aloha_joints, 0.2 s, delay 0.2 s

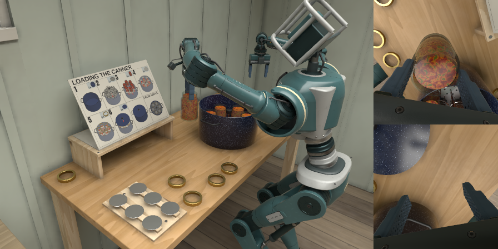R joints 116 69 -102 95 -80 102 -105, 440 -401 250, -1 0 -100, -75 -66 1, 80. L joints 129 40 -114 95 119 -92 100, 459 207 303, 0 1 -100, 79 -62 -1, 66. Torso joints 307. Base. Camera -298 1151 765, 56 -69 -45, -77 -64 1
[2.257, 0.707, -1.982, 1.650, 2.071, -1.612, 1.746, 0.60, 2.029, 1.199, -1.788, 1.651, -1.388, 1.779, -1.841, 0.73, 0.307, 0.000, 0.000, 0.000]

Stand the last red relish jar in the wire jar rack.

[2.300, 0.463, -1.911, 1.625, 2.207, -1.585, 2.037, 0.51, 2.030, 1.201, -1.787, 1.652, -1.388, 1.779, -1.841, 0.73, 0.306, 0.000, 0.000, 0.000]
